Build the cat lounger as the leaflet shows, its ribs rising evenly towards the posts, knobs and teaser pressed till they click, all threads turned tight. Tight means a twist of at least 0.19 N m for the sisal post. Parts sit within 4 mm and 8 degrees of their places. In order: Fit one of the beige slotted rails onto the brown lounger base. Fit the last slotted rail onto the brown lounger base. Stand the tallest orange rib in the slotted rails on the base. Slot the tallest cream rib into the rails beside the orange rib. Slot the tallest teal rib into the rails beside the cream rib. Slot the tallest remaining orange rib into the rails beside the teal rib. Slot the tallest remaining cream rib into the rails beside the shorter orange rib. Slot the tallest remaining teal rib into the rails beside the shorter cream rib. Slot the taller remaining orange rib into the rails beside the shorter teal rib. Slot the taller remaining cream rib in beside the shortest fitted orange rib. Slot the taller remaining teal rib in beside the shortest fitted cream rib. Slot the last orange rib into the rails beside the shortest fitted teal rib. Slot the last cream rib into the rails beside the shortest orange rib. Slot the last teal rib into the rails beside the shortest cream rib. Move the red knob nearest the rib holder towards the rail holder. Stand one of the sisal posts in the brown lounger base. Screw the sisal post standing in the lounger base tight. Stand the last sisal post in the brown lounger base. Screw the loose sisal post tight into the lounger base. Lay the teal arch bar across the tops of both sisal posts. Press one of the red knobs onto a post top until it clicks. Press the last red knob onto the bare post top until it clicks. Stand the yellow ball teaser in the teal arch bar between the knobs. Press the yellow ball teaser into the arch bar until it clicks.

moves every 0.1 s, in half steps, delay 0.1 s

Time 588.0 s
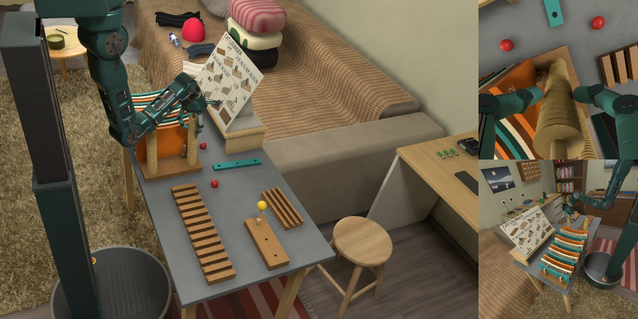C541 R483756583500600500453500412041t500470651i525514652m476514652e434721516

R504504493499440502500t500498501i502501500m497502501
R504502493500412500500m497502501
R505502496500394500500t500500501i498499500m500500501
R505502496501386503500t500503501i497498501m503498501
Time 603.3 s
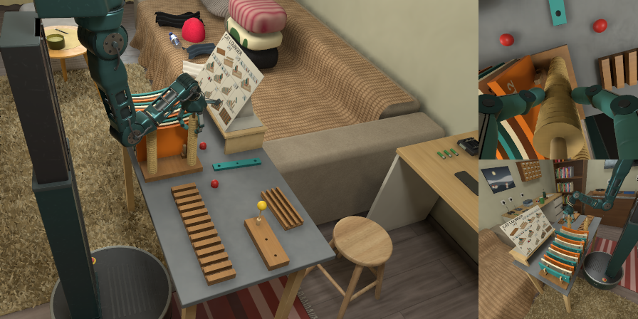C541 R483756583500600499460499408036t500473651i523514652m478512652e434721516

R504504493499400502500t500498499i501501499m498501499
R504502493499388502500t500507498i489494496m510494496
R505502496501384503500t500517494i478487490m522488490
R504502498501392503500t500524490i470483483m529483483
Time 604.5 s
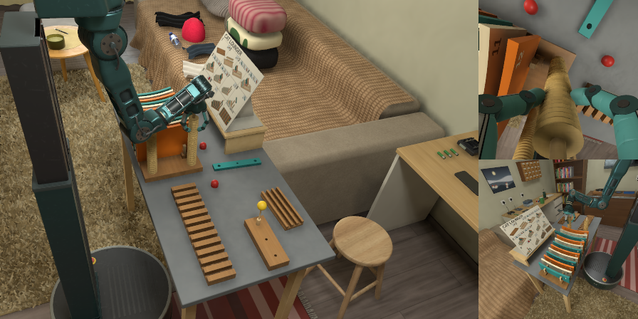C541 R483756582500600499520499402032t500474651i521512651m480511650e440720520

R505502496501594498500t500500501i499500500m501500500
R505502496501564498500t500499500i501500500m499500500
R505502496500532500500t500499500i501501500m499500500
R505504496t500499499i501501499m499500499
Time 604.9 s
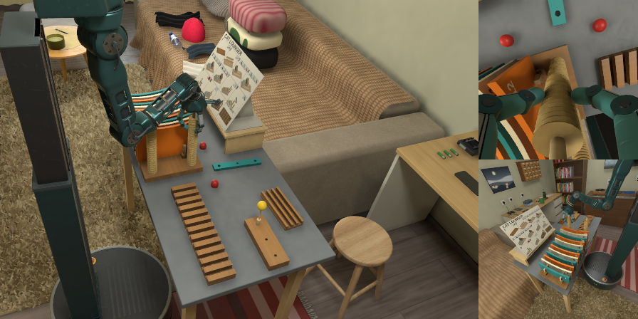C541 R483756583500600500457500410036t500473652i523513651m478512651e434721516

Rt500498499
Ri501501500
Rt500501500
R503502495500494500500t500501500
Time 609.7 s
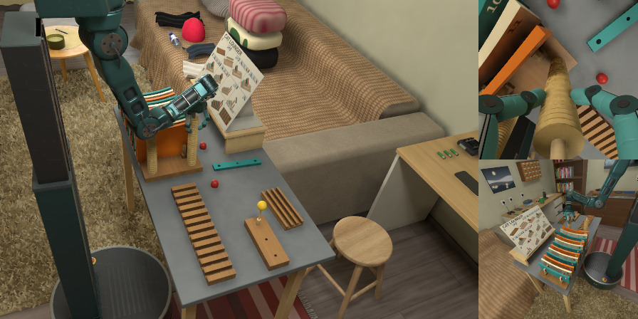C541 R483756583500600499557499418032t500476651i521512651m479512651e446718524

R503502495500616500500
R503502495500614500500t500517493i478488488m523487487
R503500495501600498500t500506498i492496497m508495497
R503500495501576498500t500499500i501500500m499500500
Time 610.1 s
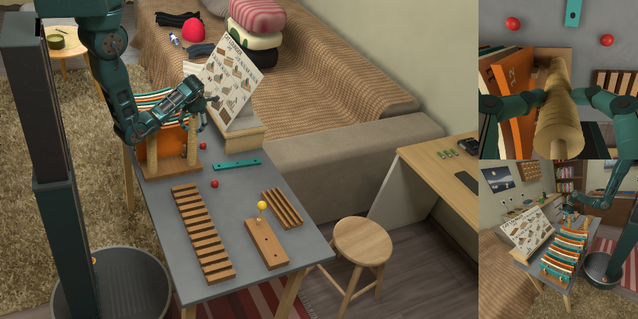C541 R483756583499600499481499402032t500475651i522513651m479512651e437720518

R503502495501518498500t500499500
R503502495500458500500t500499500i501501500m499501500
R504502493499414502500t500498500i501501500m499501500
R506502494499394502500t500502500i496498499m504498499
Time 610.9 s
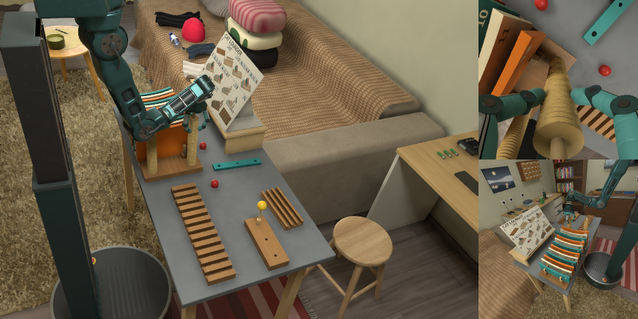C541 R483756582501600499556499417032t500475651i522512651m480512651e444719522

R504502498499482502500
R502502497500542500500
R502502497500586500500
R502502497500608500500
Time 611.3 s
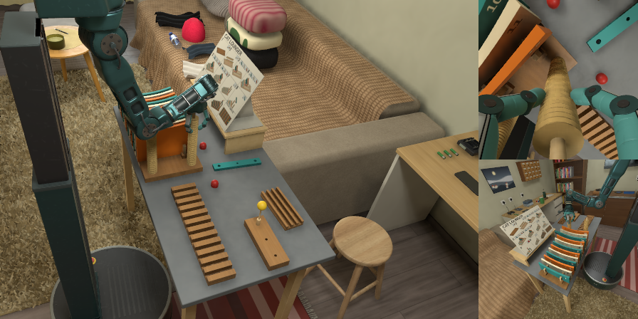C541 R483756582500600500557500418032t500475651i521512651m480512651e446718524

R502502497500616500500
R503502495500614500500t500517492i479488488m521488488
R505502496501600498500t500506498i492496497m508496497
R505502496501576498500t500499500i501500500m499500500
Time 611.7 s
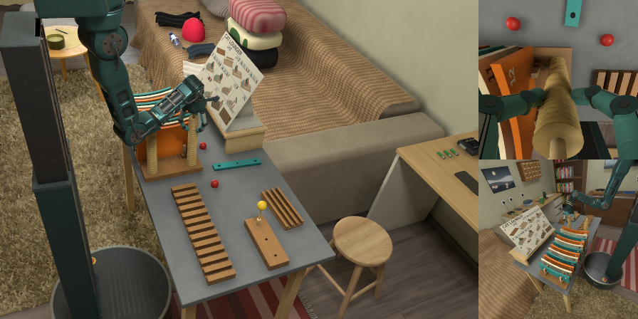C541 R483756583499600499481499402032t500475651i521512651m480512651e437720518

R505502496500518500500t500499500
R505502496499458502500t500499500i501501500m499501500
R505504496499414502500t500498500i501501500m499501500
R505504496500394500500t500503499i497498499m504498499
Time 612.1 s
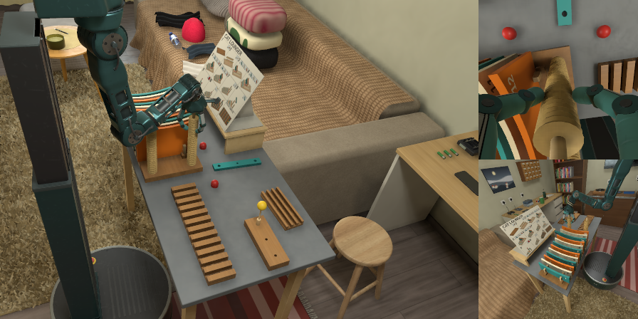C541 R483756583500600500480500402037t500473652i524514651m477513652e435721517

R503502495500384500500t500513496i484491494m516490493
R503500495499384502500t500522491i474485486m527484485
R505500496499398502500t500523489i471483483m530483481
R505500496501424503500
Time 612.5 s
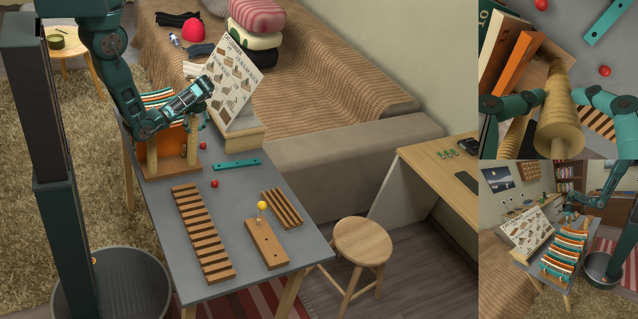C541 R483756583501600499556499417032t500475651i522513651m479512651e444719522

R502500497501482503500i472484483
R502500497499542502500
R503500495500586500500t500519491i475486486m526485484
R503500495500606500500t500514494i481489490m521488489
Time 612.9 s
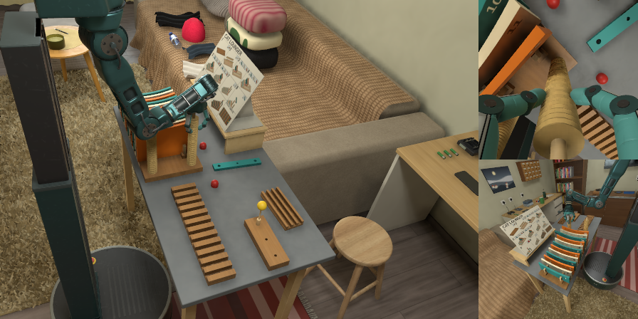C541 R483756583500600499556499417032t500476651i521512651m479512651e446718524

R503500495500614500500t500516493i479488489m522487488
R503502495500614500500t500513495i483490492m518490491
R503500495501602498500t500505498i494496497m507496497
R503500495501582498500t500499500i501500500m499500500
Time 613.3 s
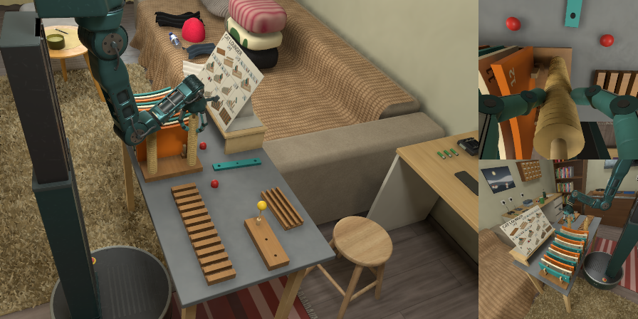C541 R483756583499600499481499402033t500475651i522513651m479512652e437720518

R503502495501548498500t500499500
Rt500499500i501501500m499501500
Rt500498500i501501500m499501500
Rt500497500i502501500m498501500
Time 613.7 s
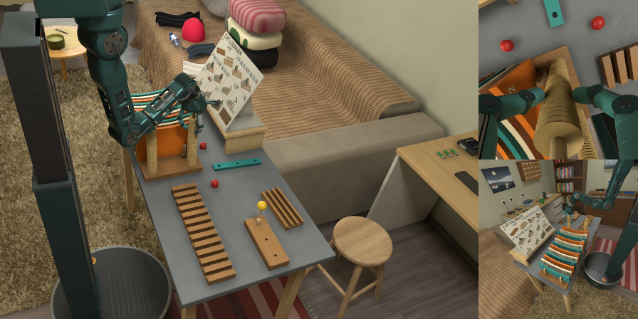C541 R483756583501600500453500412039t500472652i524514652m476514652e433721516

R503504495499500502500
R503502495499494502500t500498500i502501500m497502500
R503502495499470502500t500498500
R504504493499440502500i502501500
R506504494499412502500t500498501i502501501
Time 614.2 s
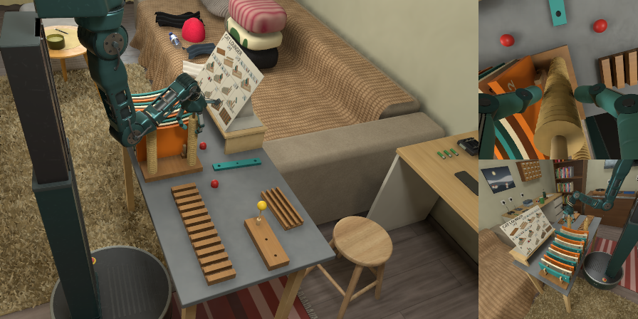C541 R483756583500600499466500406044t500469652i526515652m474515652e434721516

R505502496499394502500t500501501i499499501m502499500
R505502496501386503500t500504501i497498501m504498501
R505502496501386503500t500505500i496498500m504498500
R505500496501400503500t500506500i495497500m504498500
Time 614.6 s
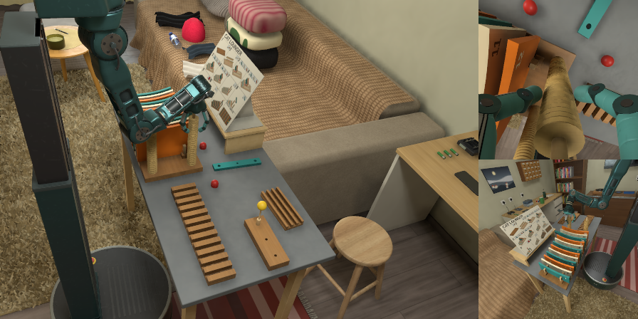C541 R483756582500600499539499408041t500471653i525515653m475514653e441719520

R504500498501424503500t500502499i498499499m502499499
R502502497500482500500t500510496i487493494m513493494
R502502497500542500500t500518492i478487488m523487488
R503502495500586500500t500515494i482489491m520489490
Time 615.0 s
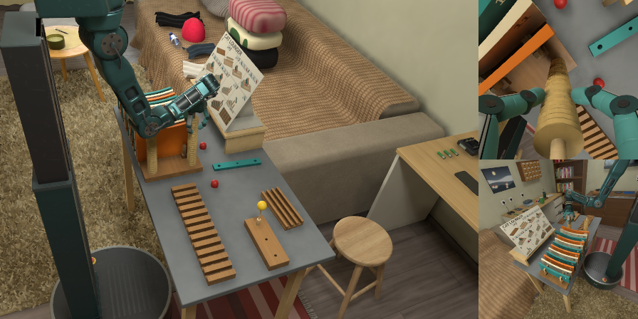C541 R483756583500600499568499427034t500475652i522513652m478513652e448717525

R503500495500608500500
R501500494500616500500t500516493i481489490m521488489
R501500494500616500500t500513495i484491493m517490492
R503500495501602498500t500504499i494497498m506497498
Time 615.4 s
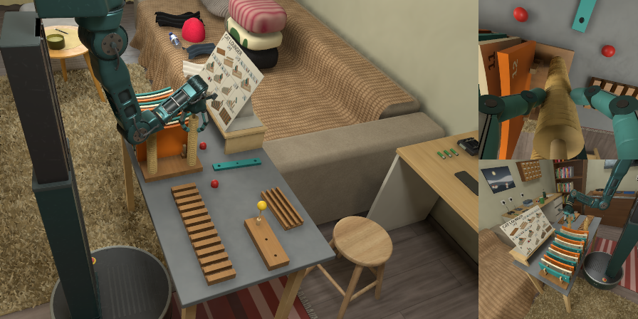C541 R483756583499600499500499400033t500475652i521512651m479512652e439720519

R503500495501576498500t500499500i501500500m499500500
R501500494501518498500t500499500m499501500
R503502495500458500500t500498500i501501500m499501500
R503504495500414500500t500498500i501501500m498501500
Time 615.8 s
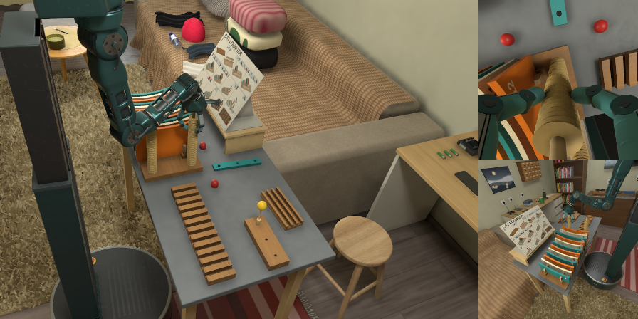C541 R483756583500600500466500406037t500473652i523513652m477513652e434721516

R505504496499394502500t500501500m502499500
R505502496499386502500t500506498i494496498m506496498
R505500496499386502500t500516494i481489492m518489492
R505502496501398503500t500523489i472484483m527484483
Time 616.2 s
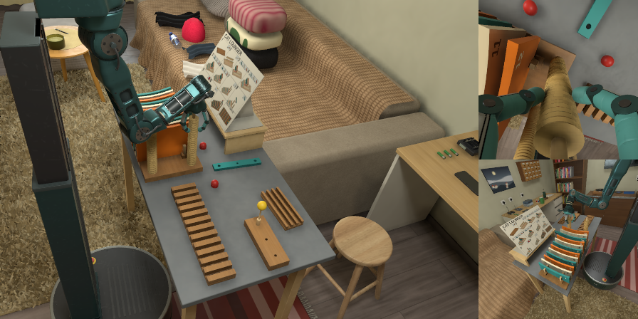C541 R483756583500600499539499408035t500474652i523513652m478513652e441719520

R504500498501424503500t500524488i470483481m529483481
R502500497500482500500t500522489i472484483m528484482
R502500497500542500500m527484483
R503500495500588500500t500521490
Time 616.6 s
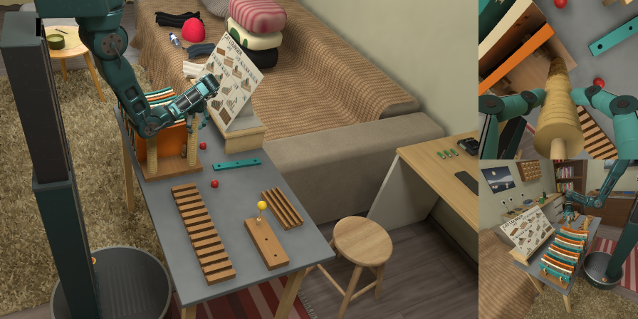C541 R483756583501600499568499427032t500476651i522512651m479512651e448717525

R503500495500608500500
R503500495500616500500
R503500495501614498500
R503500495501602498500
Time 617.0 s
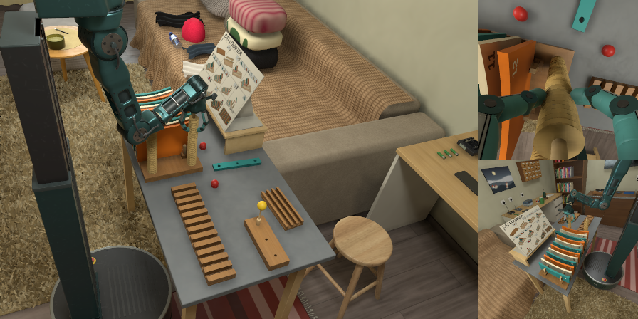C541 R483756583499600499500499400032t500476651i522512651m479512651e439720519

R503500495501582498500
R503500495501548498500
R503500495501518498500
hold
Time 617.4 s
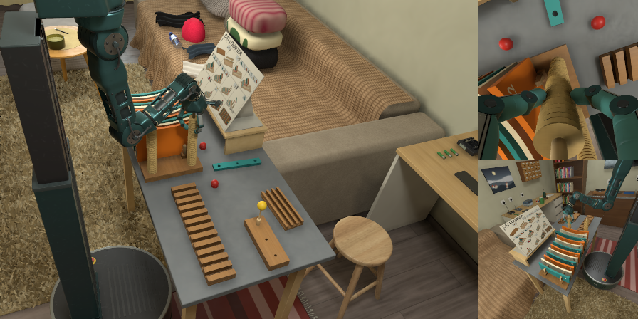C541 R483756583500600499453500411032t500476651i522512651m479512651e434721516

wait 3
R505498496i473485484
hold
hold
Rt500511496i485492493m514492493
R504496493500494500500t500499500i499500500m501500500
R504498493500470500500i501500500m499500500
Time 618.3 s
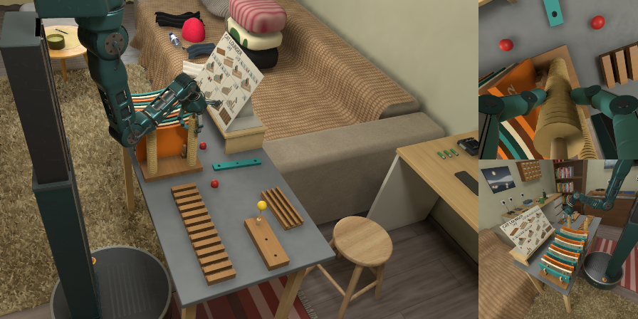C541 R483756583500600499453500412032t500475651i522513651m479512651e434721516

R505498496499440502500t500499500i501501500m499501500
R503502495499412502500t500499499i501501499m499501499
R503504495499394502500t500502500i495497499m504498499
R504504493499386502500t500512496i483490493m517490493
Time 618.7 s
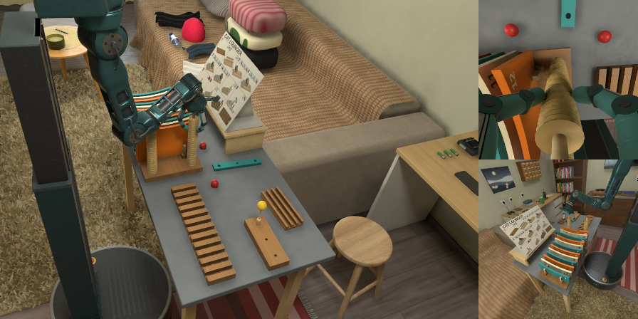C541 R483755583501600499490499401038t500473652i524514652m477513652e437720518

R505502496501386503500t500522491i473484485m527484485
R504502498501400503500t500524488i470483481m529483482
R504502498501424503500i471483482m528484482
R504502498499482502500t500522489i472484483m527484483
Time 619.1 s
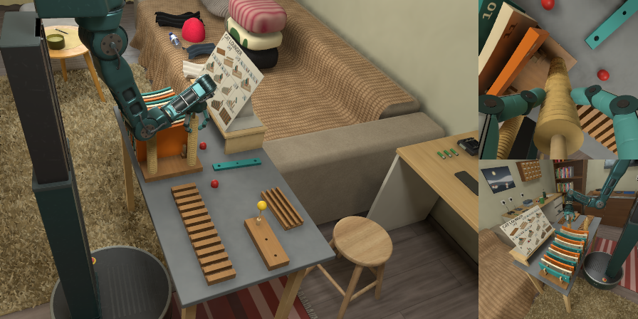C541 R483756582500600500562500422032t500475651i522513651m480512651e446718523

R504502498499542502500m526485483
R504502498498588499500
R504502498500608500500
R504502498500616500500
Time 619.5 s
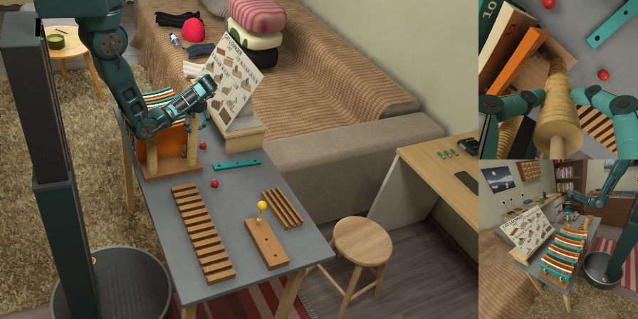C541 R483756583500600499549499413032t500475651i522512651m480512651e444718522

R505502496501614498500
R505502496501600498500
R505502496501580498500
R505500496500548500500
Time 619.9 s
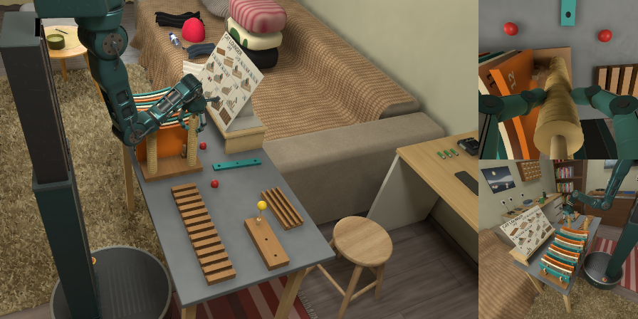C541 R483756583500600499473499404032t500475651i522512651m480512651e435721517

hold
Ri473484483m526485484
R505500496500500500500
hold
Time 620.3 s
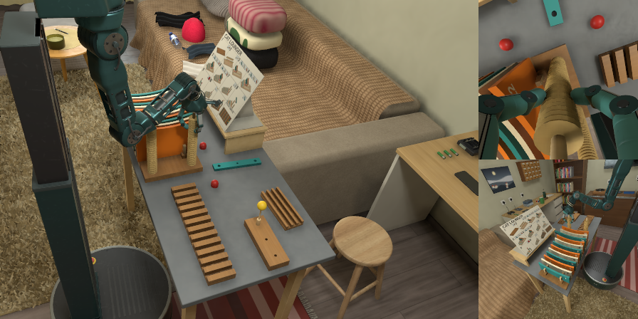C541 R483756583500600499453499412032t500475651i522513651m480512651e434721516

hold
R505502496500498500500t500516493i479487489m520488489
R505502496500492500500t500506498i493495497m507496497
R505502496499468502500t500499500i501500500m499500500
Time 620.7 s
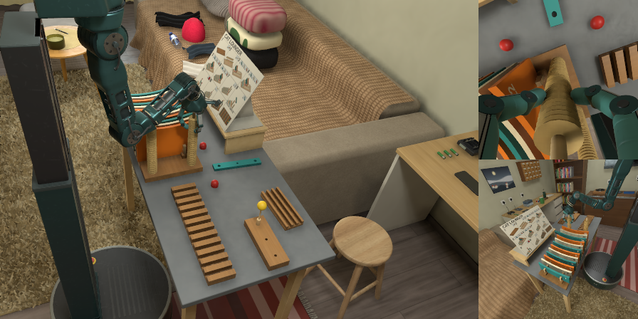C541 R483756583500600500454500411032t500475651i522513651m480512651e434721516

R506502494499440502500t500499500
R506502494499412502500t500498500i501501500m499501500
R505504496499394502500t500503499i496498499m504498499
R503504495501386503500t500513495i484491493m516491493
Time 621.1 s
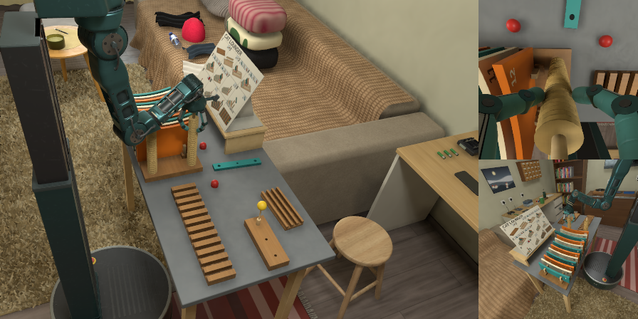C541 R483756583501600499499499400037t500473652i524514652m477513652e437720518

R503502495501386503500t500522491i473484485m527484485
R503502495501398503500t500523489i470483481m530483481
R505500496499422502500
R505500496499480502500t500521489i472484482m529483482
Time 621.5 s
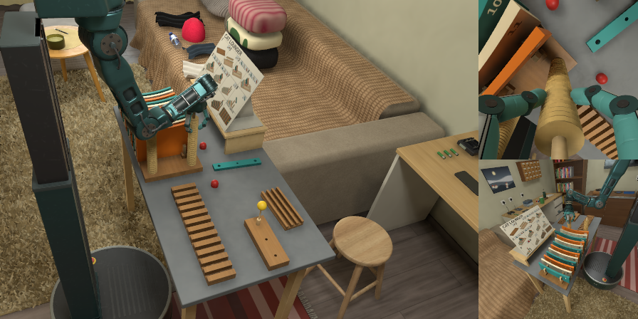C541 R483756583501600500567500426032t500476651i522512651m479512651e446718523

R503500495499540502500t500521490i472484483m528484483
R503500495499586502500t500520490i473485484
R503502495500608500500
R503502495500616500500
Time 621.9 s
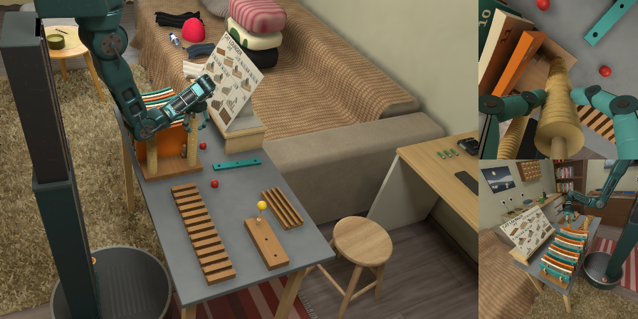C541 R483756583500600499540499408032t500476651i522512651m479512651e445718522

R503502495500614500500
R503500495501600498500
R503500495501582498500
R503500495501548498500
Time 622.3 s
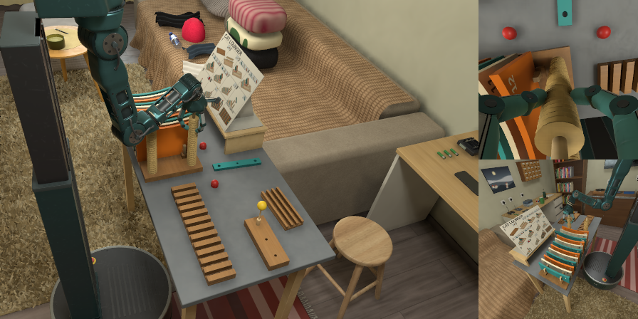C541 R483756583500600499466499406032t500476651i522512651m479512651e436721517

R503500495500518500500
hold
hold
Rt500515493i479488489m522488488
R503500495500498500500t500505498i492496497m508496497
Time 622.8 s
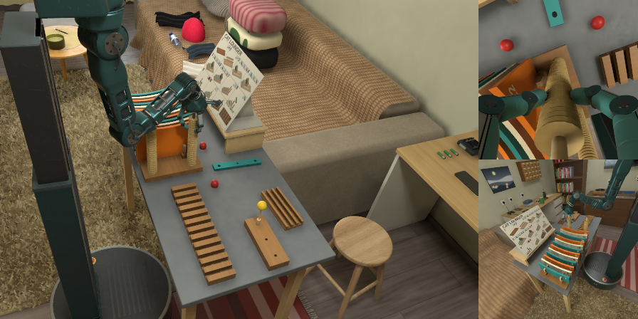C541 R483756583500600500453500412032t500476651i522512651m479512651e434721516

Rt500499500i501500500m499500500
R504502493499494502500t500499500
R504502493499470502500t500499500i501501500m499501500
R503502495499442502500t500498500i501501500m499501500
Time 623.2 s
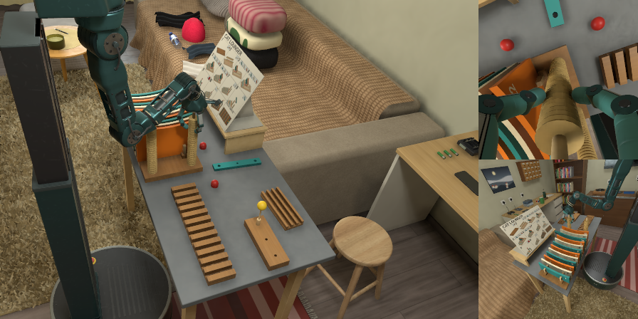C541 R483756583500600500455500411036t500474651i524514652m477513652e434721516

R503504495499414502500t500497500i503502500m498501500
R504504493501394503500t500498501i499499501m501499501
R504502493501384503500t500498501i497498501m503498501
R505502496502386501500i496498500m504498500
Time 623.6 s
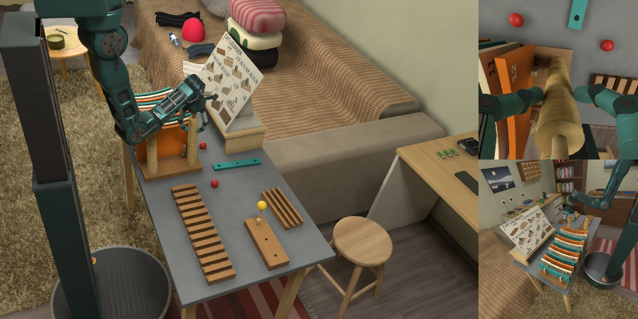C541 R483756583500600499509499400040t500471652i525515652m476514652e439720519

R504502498499400502500t500504499i494497498m506497498
R504502498499424502500t500514495i483490491m517490491
R504500498499482502500t500523490i473484483m527484483
R502500497500542500500t500523489i471483481m530483480
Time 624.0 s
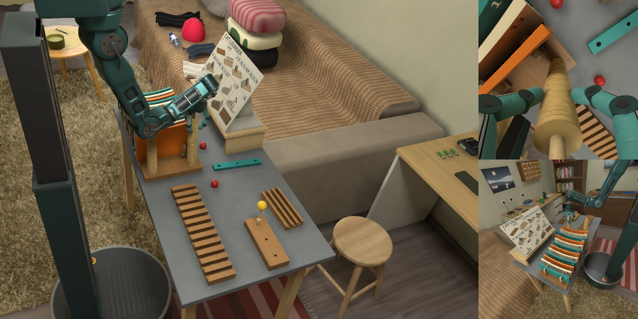C541 R483756583500600499571499430034t500474652i522512652m479512652e448717525

R502500497500588500500i472484482m529483481
R502500497500608500500i473484483
R502500497500616500500
R502500497501614498500t500521490
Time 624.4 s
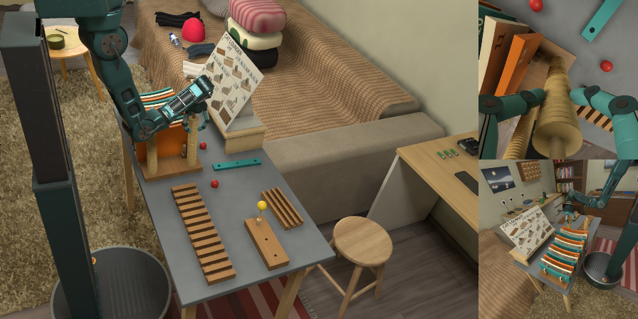C541 R483756583500600499530499405032t500475651i521512651m479512652e442719521

R502500497501600498500
R504500498501580498500
R504500498501548498500
hold
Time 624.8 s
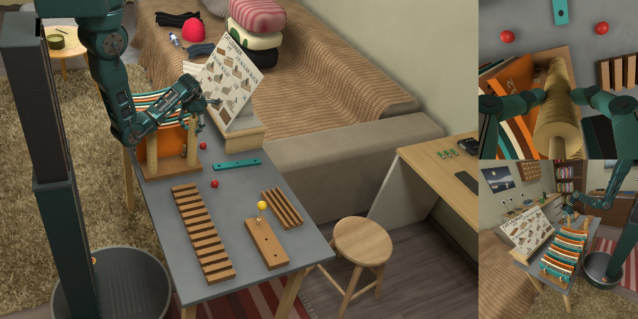C541 R483756583499600499461499408032t500475651i521512651m479512652e434721516

hold
hold
Rt500511496i485492494m515491493
Rt500499500i499500500m501500500
R505500496499496502500i501500500m499500500
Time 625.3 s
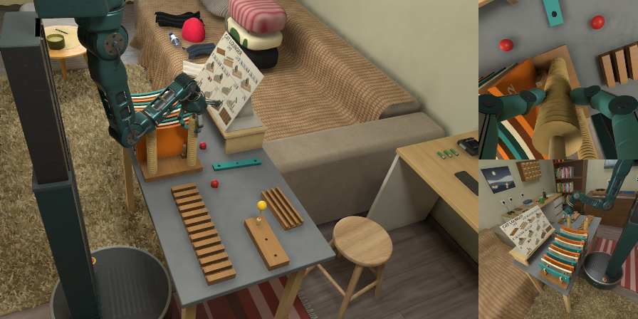C541 R483756583500600500453500412033t500474651i521512652m479512652e433721516

R505500496499492502500t500499500m499501500
R505502496499470502500t500498499i501500499m499501499
R503504495500442500500t500497500i501501499m499501499
R503504495499412502500i502501499m498501499
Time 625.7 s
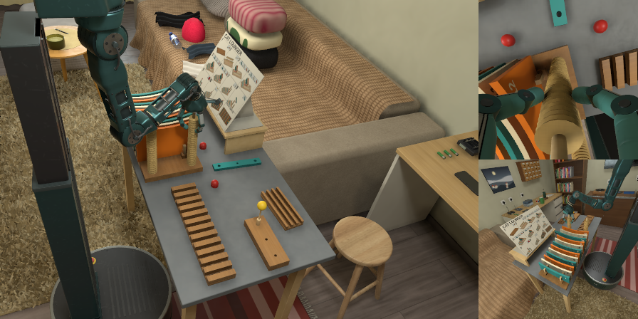C541 R483756583500600500466500406038t500472651i524514652m476514652e434721516

R504502493499394502500t500500502i502501501m501499501
R506502494499386502500t500502501i502501501m502499501
R505502496499386502500t500504501m503498501
R502502497499398502500t500505500m503498500
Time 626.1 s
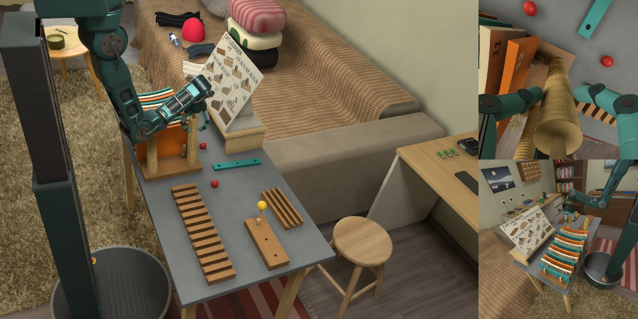C541 R483756583501600499539499408040t500472653i526515652m477513653e441719520

R502502497501424503500t500505498i494496498m506496497
R503502495501482503500t500513494i481489492m519489490
R503502495499542502500t500521489i472484484m529484482
R505502496498588499500t500518491i477487488m526485485
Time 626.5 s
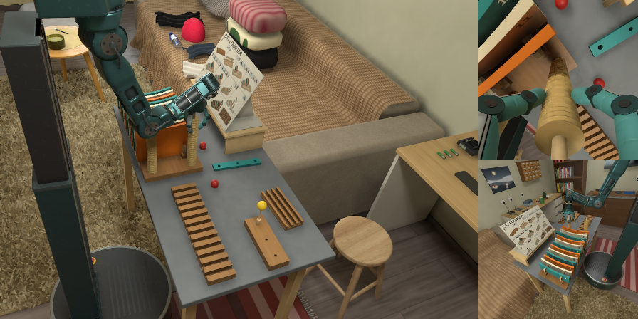C541 R483756583500600500568500427033t500476652i522513651m478512652e448717525

R503500495498608499500t500514494i483490492m521488489
R504500493500616500500
R504500493501614498500t500517492i479488489m524486486
R504500493501600498500t500519491i477487487m526485484
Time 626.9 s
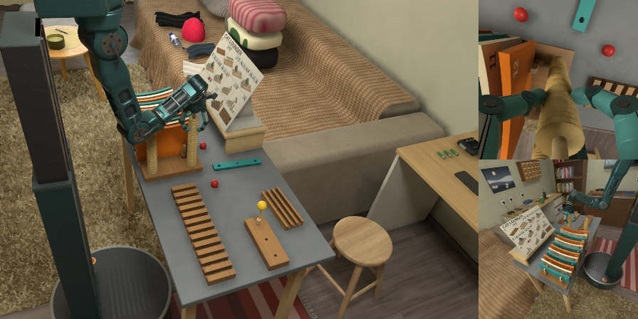C541 R483756583499600499500499400033t500476651i522513651m479512652e439720519

R503500495501580498500t500520490i475486486m527484483
R503500495501548498500
Rt500517492i479488488m524486486
Rt500512495i484491492m519488490
